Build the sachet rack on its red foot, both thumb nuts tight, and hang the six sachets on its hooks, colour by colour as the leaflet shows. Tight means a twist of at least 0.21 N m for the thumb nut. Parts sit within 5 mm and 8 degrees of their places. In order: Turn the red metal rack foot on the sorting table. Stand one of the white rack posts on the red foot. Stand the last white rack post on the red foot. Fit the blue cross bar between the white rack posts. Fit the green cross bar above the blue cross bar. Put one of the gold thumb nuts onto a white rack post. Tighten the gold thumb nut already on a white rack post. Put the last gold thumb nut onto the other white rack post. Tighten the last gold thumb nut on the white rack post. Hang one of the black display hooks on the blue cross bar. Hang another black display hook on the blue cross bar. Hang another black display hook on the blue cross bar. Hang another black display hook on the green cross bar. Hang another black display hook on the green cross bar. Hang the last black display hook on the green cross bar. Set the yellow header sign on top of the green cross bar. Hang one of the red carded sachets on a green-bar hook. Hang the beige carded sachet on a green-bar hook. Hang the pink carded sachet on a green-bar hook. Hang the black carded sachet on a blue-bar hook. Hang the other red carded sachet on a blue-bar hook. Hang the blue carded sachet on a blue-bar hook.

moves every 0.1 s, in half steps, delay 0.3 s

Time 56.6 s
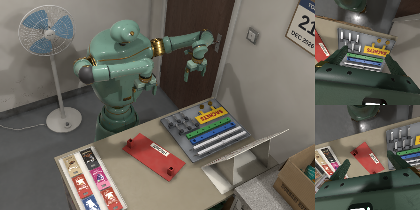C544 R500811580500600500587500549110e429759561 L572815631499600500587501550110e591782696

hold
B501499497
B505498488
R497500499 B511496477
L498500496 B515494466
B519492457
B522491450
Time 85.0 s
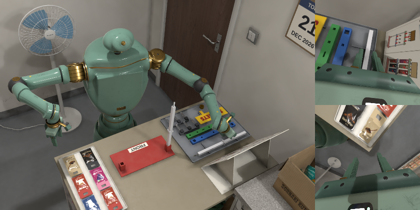C544 R389842523501600500483500402055e334793572 L636869573559572536551500414026e583819621

hold
L504508503
L508516503
L509518505
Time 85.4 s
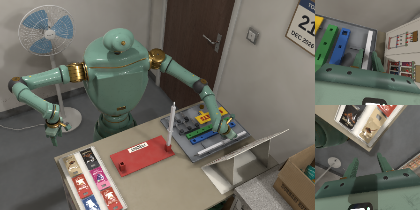C544 R388842523501600500483500402055e334793572 L637871573561571536551500414026e582821621

L506518504
L507518505499500498500
L506518504
L506516504
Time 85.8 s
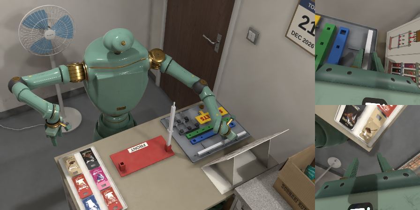C544 R389842523501600500483500402055e334793572 L639874574561571536551500414026e581821620

L506516504
L504514505
L504512505
hold
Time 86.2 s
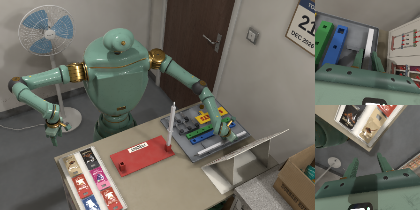C544 R389842523501600500483500402055e334793572 L640878574561570536551499414026e581823620

L500502500
hold
L498500501500500500474
hold
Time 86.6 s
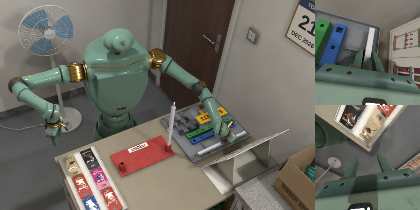C544 R389842523501600500483500402055e334793572 L641880575561571536551499414026e580824620

hold
hold
L501492502
L501480502
L500466500
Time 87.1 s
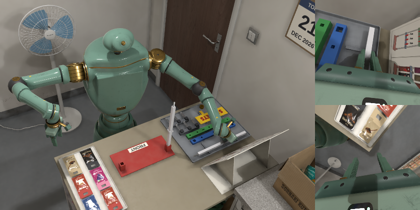C544 R389842523501600500483500402055e334793572 L641880575561571536551499414016e580824620

L500456500
L500450500
L500452500
L498466501
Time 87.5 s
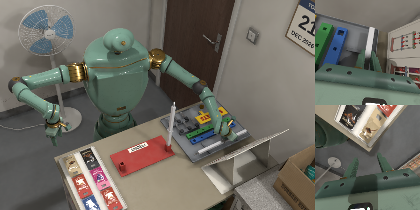C544 R389842523501600500483500402055e334793572 L641876575562570536551499414016e581823621

hold
hold
hold
hold
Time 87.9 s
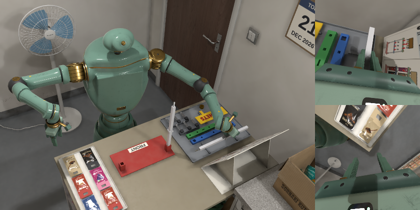C544 R389842523501600500483500402055e334793572 L641868575562570536551499414016e583820622

L487492504495502504500
L470484508491502509500
L448474512485504514500
L429466515480504519500
L410456520476506523500e529468573
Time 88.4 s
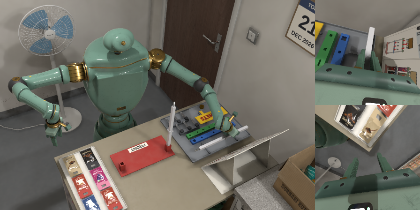C544 R389843523501600500483500402055e334793572 L640867575561571535550499414016e584819624

L397450522475506526500e525460573
L389446523474508528500
L387446524473508531500
L386448522473508531500
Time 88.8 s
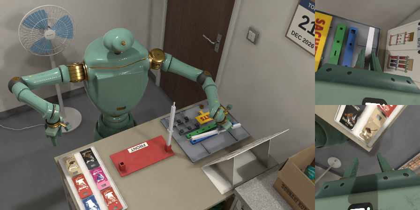C544 R389842523501600500483500402055e334793572 L626861577554581522547492412016e589816637

L386448518472506529500
L382450513475506530500
L377454509476508532500
L375460499477508531500
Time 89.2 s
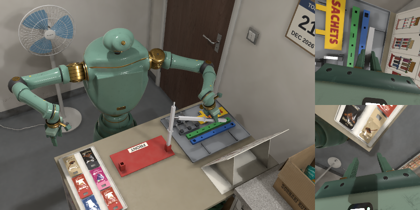C544 R389842523501600500483500402055e334793572 L603850581538592501544483412016e592808651

L374466493479506530500
L373472482484506530500
L372478476485506532500
L372484467488506530500
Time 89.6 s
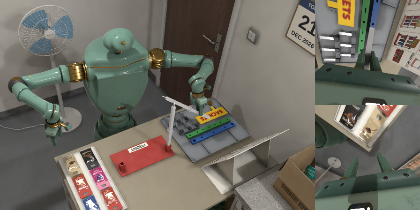C544 R389842523501600500483500402055e334793572 L578841583519597482544475414016e592804658

L372488462491504531500
L373492460491504531500
L374496457491504531500
L376496456492506529500
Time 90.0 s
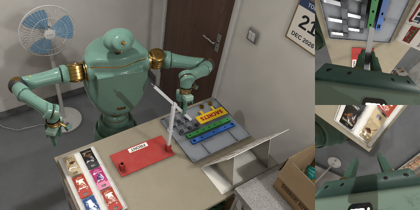C544 R389842523501600500483500402055e334793572 L552836577498596471546475415016e592805649

L377494453492506529500
L379494448493504530500
L381496443493504530500
L389498437494504528500
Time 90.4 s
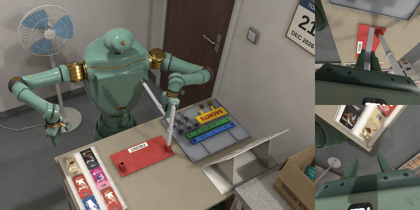C544 R389842523500600500483500402055e334793572 L527836568479592466548480415016e588810632

L396500429495502527500
L404502418496502524500
L416504410497502521500e424542432
L426506400499502521500
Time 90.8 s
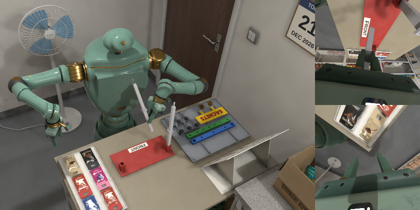C544 R389842523500600500483500402055e334793572 L503835556461584463549485414016e579816613

L437506395500500518500
L444508394500500518500
L448510399501500515500
L457516412500498513500
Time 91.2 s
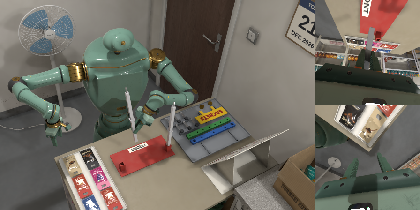C544 R388843523500600500483500402055e334793572 L485837536448577464549493413016e564824599

L468522431500498509500
L484528463
L494530487
L499520498
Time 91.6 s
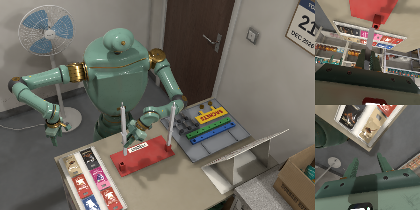C544 R388842523501600500483500402055e334793572 L475840515440572466549500413016e547826588

hold
hold
L499498503
hold
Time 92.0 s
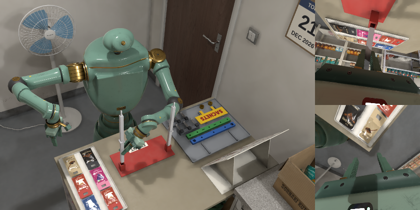C544 R389842523501600500483500402055e334793572 L473846510439571465550500413016e543828587

L501502502
L500506500
L500508500
L500508500
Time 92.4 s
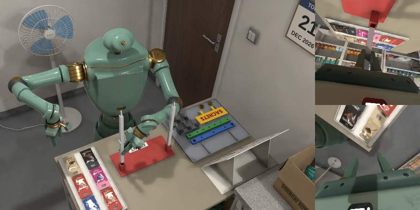C544 R388842523501600500483500402055e334793572 L473846510439571465550500413016e543829587

L500510500
L498510501
L498508501
L501508502
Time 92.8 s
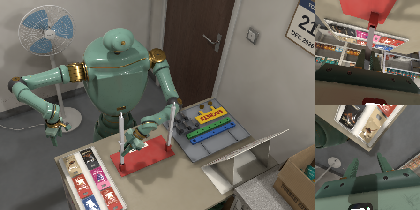C544 R388842523501600500483500402055e334793572 L473848510439571465550500413016e543829588

L501508502
L501508502
L499508503
L501510502
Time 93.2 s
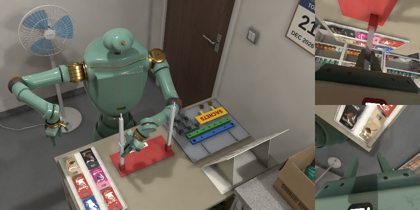C544 R388842523501600500483500402055e334793572 L473851510439571465550500413016e542831588

L501510502
L500510500
L500508500
L501508502
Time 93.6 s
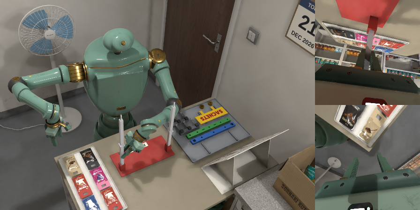C544 R388842523501600500483500402055e334793572 L473853510439571465550500413016e542832589

L501508502
L499508503
L498508501
L501510502
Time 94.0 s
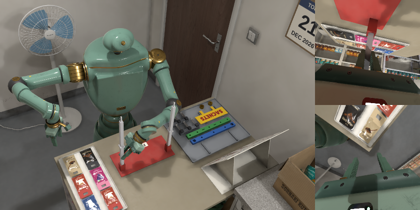C544 R388842523501600500483500402055e334793572 L473855510439571465550500413016e542833589

L501510502
L501510502
L500508500
L500508500
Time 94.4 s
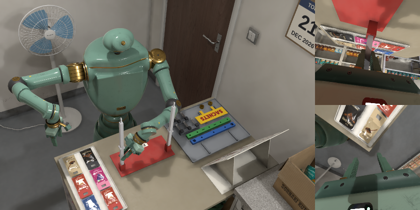C544 R388842523501600500483500402055e334793572 L473858510439571465550500413016e541834590

L499508503
L501508502
L501508502
L500508500
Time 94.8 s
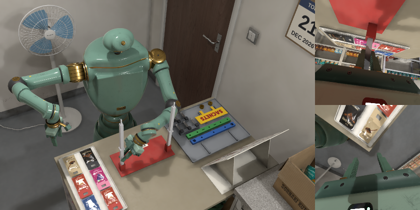C544 R388842523501600500483500402055e334793572 L473860510439571465550500413016e541836590

L498508501
L501508502
hold
hold
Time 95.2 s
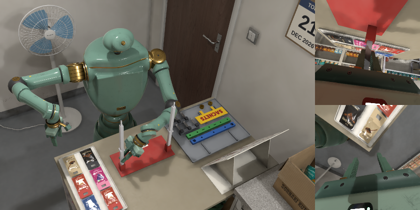C544 R388842523501600500483500402055e334793572 L473862510439571465550500413016e541837590

hold
L500498500500500500500
hold
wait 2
L500500500500500500520
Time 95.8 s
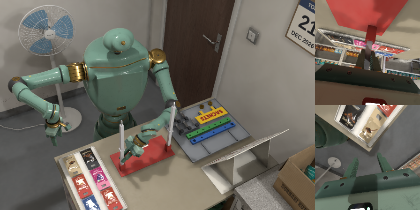C544 R388843523501600500483500402055e334793572 L473862510438570465550500413016e541837591

hold
hold
hold
L504498505
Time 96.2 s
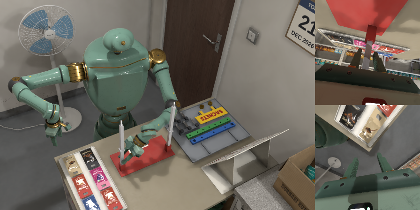C544 R388842523501600500483500402055e334793572 L473862510438571465550500413036e541837591

L513494509
L523490515
L530482521
L535476530499500498504
L533472549501502488500
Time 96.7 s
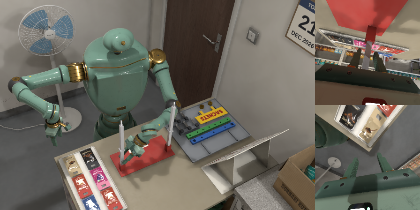C544 R388843523501600500483500402055e334793572 L474862510438571465550500413036e542837591

L519472571503504479497
L492472593505504464500
L479476606507506454500
L488480615509506451500
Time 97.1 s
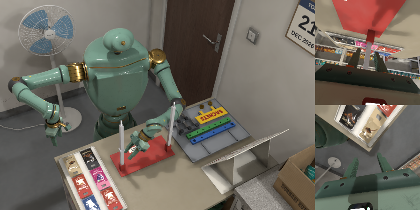C544 R389843523501600500483500402055e334793572 L481857517441572465549499413040e550836595

L519486611510504453500
L559494598512502461500
L592502582512502470500
L608506565510500480500e571476554
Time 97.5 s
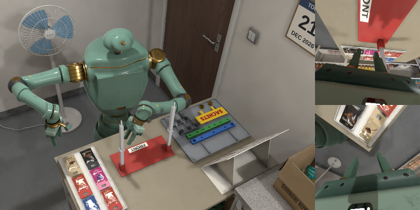C544 R388843523501600500483500402055e334793572 L478852538463588470545488411037e556824593

L615510553508500485500
L619514546508498489500
L620514539509498491500
L621512538507498492500
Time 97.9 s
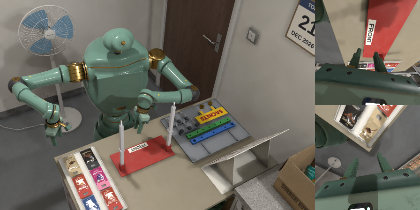C544 R389842523501600500483500402055e334793572 L495852556483595476541485410037e568814599

L620512539507498492500
L620514539507498492500
L621514538507498492500
L620514537507496492500
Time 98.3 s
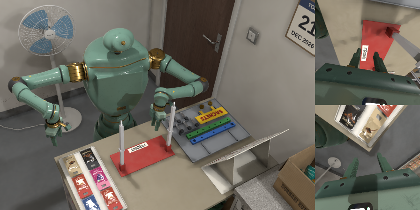C544 R388842523501600500483500402055e334793572 L519854565489597480541486410037e582813617

L620514535507496492500
L621516534507496492500
L621514530508496494500
L621516525509496496500
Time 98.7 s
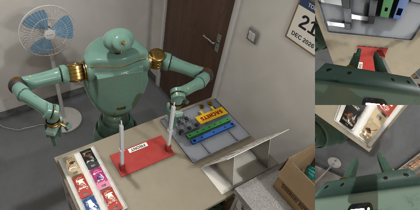C544 R389842523501600500483500402055e334793572 L544857573494599485542488410037e590811638

L620518521507496496500
L622518516507494496500
L622518512507492496500
L622520507510492497500
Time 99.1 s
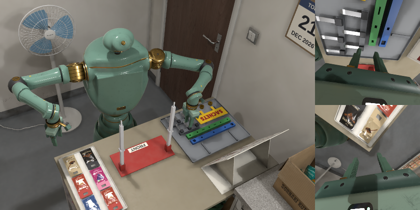C544 R388842523501600500483500402055e334793572 L569861580498600490544492411037e592808653

L609524504508494498500
L588532502506496499500
L561540501504496498500
L530542498
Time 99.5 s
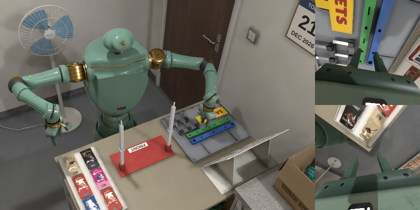C544 R389842523501600500483500402055e334793572 L595865583499600496548497412037e592808656

L509534500
L499516498
L497504499
hold
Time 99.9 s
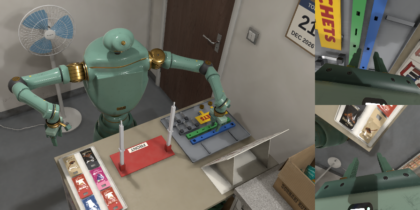C544 R389842523501600500483500402055e334793572 L608871583499600500550500414037e592811653

hold
hold
L499508498
L497516499
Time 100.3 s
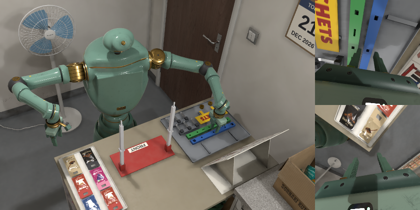C544 R389842523501600500483500402055e334793572 L608875583500600499550500414037e592812653

L497520499
L499520498
L500520500
L498520501
L498516501
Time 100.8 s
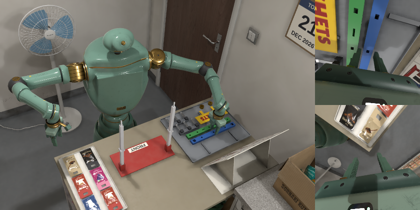C544 R389842523501600500483500402055e334793572 L608877583500600499550500414037e591813652

L500514500
L500508500
hold
hold
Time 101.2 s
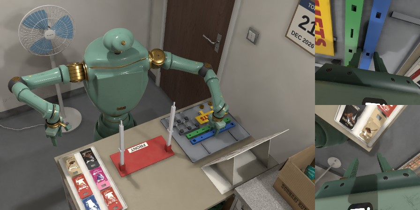C544 R389842523501600500483500402055e334793572 L608882583500600500550500414037e591815652

L501498502502500499463
hold
L498500501
hold
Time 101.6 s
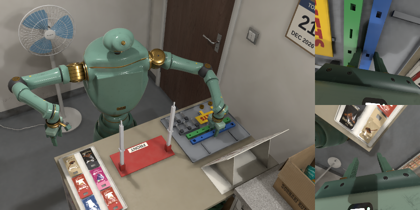C544 R389842523501600500483500402055e334793572 L608883583500600500550500414037e591815651

L498494501
L500482500
L500466500
L500454500
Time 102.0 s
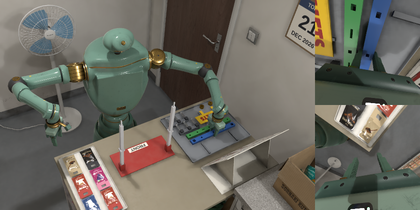C544 R389842523501600500483500402055e334793572 L608883583500600500550500414030e591815651

L500450500
L501454502
L501466502
hold
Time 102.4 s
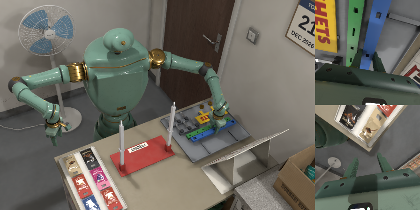C544 R389842523501600500483500402055e334793572 L608876583500600500550500414030e591813652

hold
hold
hold
L498496501
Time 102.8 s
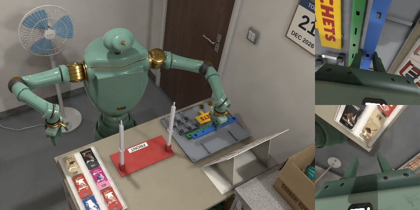C544 R389842523501600500483500402055e334793572 L608870583500600500550500414030e592811652

R498492501e500496500 L498490501e498494501
R498480501e501490502 L500478500498500501500e496486502
R499466503e501476502 L500466500e496478500
R497456504498500501500e502468504 L499456503e494470501
R498446501e502460504 L499446503e494462501
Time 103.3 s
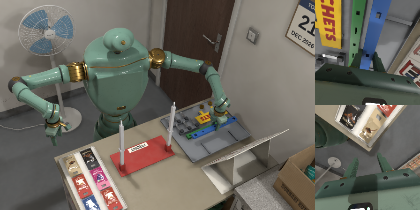C544 R389841523501600500483500402055e334793572 L608869583500600500550500414030e592811652

R498446501e502458504 L498444501e493460499
R498450501e503456501 L498450501e493460499
R500452500e502456504 L500450500e493460499
R500452500e502456504 L500452500e495460498
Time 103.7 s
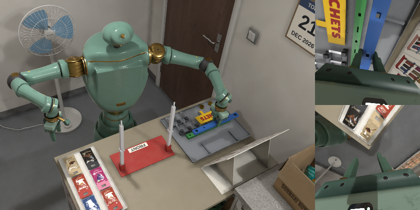C544 R389831523501600499483499401055e334786573 L608859583500600499550500414030e590804653

R498462501e501462502 L501460502e495464498
R498462501e501464502 L500460500e496464500
R500464500e501466502 L498464501e495468498
R500460500e503464501 L498460501e495466498
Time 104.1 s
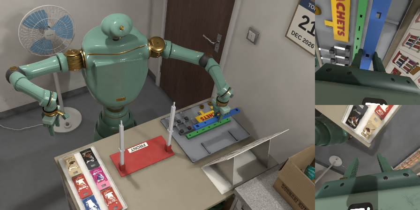C544 R388822523501600499483499401055e335777573 L608849583500600500550500414030e589796652

R500460500e503462501 L500458500e495464498
R498462501e501464502 L501460502e495464498
R498460501e501464502 L500460500e495464498
R498460501e503464501 L498460501e495464498
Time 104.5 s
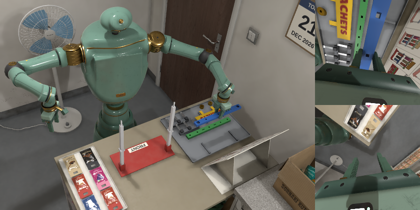C544 R389814523501600500483500401055e335770573 L608841583500600500550500414030e588789652

R500460500e503464501 L498460501e495464498
R500462500e503464501 L501460502e495462498
R500462500e503462501 L500460500e494462496
R498470501e503466501 L498470501e494466496
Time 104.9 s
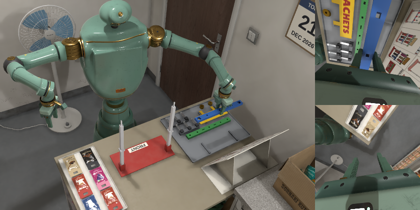C544 R388806523501600500483500401055e336762574 L608833583500600500550500414030e587781651

R500482500e504480498 L498482501
L500494500
hold
R500498500500500500500
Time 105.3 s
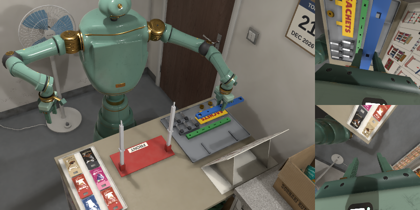C544 R388799523501600500483500401055e336754574 L608827583500600500550500414030e586774651

hold
hold
L488490490
L478486477
